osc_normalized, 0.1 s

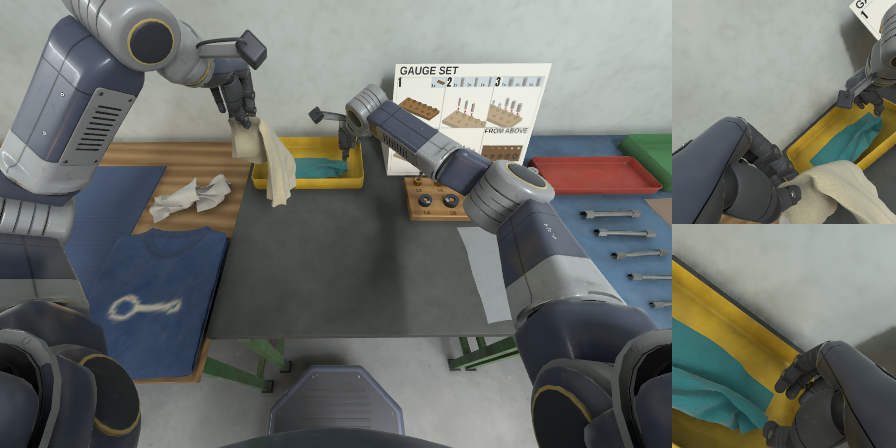R 715 -23 93, 3 8 -100, 100 7 4, 31, tips 15 24 124, 21 69 126, 4 70 125, -13 70 122, -28 72 109. L 539 163 311, 15 0 -99, -98 14 -15, 0, tips 16 -36 125, 22 -50 126, 3 -51 125, -13 -47 122, -28 -49 109. Base. Head 0 54. Camera 107 0 581, 58 0 -82, 0 -100 0

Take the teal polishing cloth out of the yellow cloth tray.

[0.011, 0.039, -0.066, -0.019, 0.014, -0.057, 0.44, 0.000, 0.039, -0.006, 0.000, -0.026, -0.006, 0.006, -0.019, 0.000, 0.000, 0.000, 0.000, 0.000, 0.000, 0.000, 0.001, 0.002, 0.001, 0.000, 0.000, 0.000, 1.00, 0.000, 0.000, 0.000, 0.000, 0.000, 0.000, 0.000, 0.000, 0.000, 0.000, 0.000, 0.000, 0.000, 0.000, 0.000, 0.000, 0.000, 0.000, 0.000, 0.000]
